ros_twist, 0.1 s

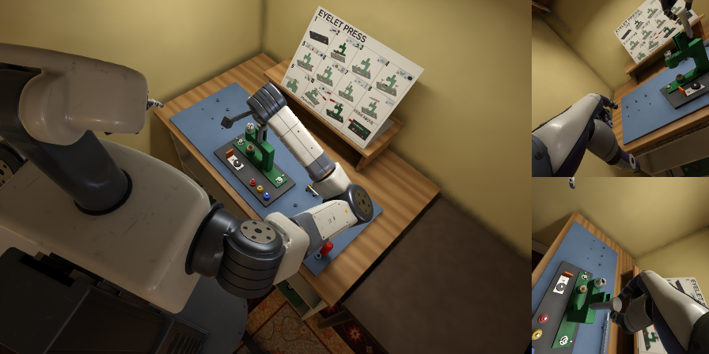R 507 -68 286, 18 -19 -96, 72 69 0, 10, tips 16 29 124, 15 63 125, 7 45 63, -10 43 56, -22 42 51. L 421 300 221, 32 -12 -94, -88 32 -34, 71, tips 15 12 123, 15 -105 123, 6 -44 74, -10 -41 66, -22 -40 59. Base. Camera -52 -281 961, 49 16 -86, 39 -92 5

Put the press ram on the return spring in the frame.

right_twist: {linear: {x: 0.093, y: 0.150, z: 0.074}, angular: {x: -0.79, y: -0.87, z: 0.29}}
right_gripper: {position: 0.000}
right_thumb: {thumb_x: 0.000, thumb_y: 0.000, thumb_z: 0.000}
right_index: {index_x: 0.000, index_y: 0.000, index_z: 0.000}
right_middle: {middle_x: 0.000, middle_y: 0.000, middle_z: 0.000}
right_ring: {ring_x: 0.000, ring_y: 0.000, ring_z: 0.000}
right_little: {little_x: 0.000, little_y: 0.000, little_z: 0.000}
left_twist: {linear: {x: 0.000, y: 0.000, z: 0.000}, angular: {x: 0.00, y: 0.00, z: 0.00}}
left_gripper: {position: 0.071}
left_thumb: {thumb_x: 0.000, thumb_y: 0.000, thumb_z: 0.000}
left_index: {index_x: 0.000, index_y: 0.000, index_z: 0.000}
left_middle: {middle_x: 0.000, middle_y: 0.000, middle_z: 0.000}
left_ring: {ring_x: 0.000, ring_y: 0.000, ring_z: 0.000}
left_little: {little_x: 0.000, little_y: 0.000, little_z: 0.000}
cmd_vel: {linear: {x: 0.000, y: 0.000}, angular: {z: 0.00}}
